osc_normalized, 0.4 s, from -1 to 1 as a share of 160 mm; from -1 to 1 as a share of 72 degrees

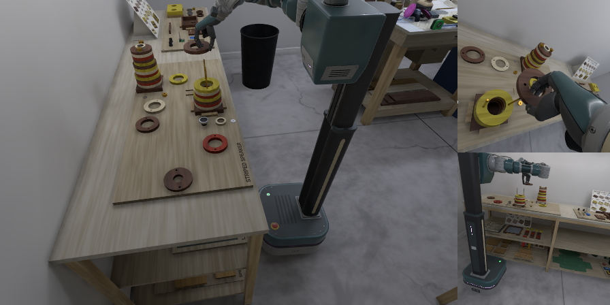R 454 -256 1141, 2 -1 -100, 90 -44 2, 23, tips 16 29 124, 23 67 125, 6 67 125, -10 43 56, -22 42 51. Base. Camera 416 816 1584, -3 -70 -71, -100 6 -1

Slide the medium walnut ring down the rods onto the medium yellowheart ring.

[-0.170, 0.362, -0.086, 0.003, 0.003, 0.019, 0.83, 0.003, 0.019, -0.007, 0.001, -0.011, -0.001, 0.003, -0.012, -0.006, 0.000, 0.000, 0.000, 0.000, 0.000, 0.000, 0.000, 0.000, 0.000]
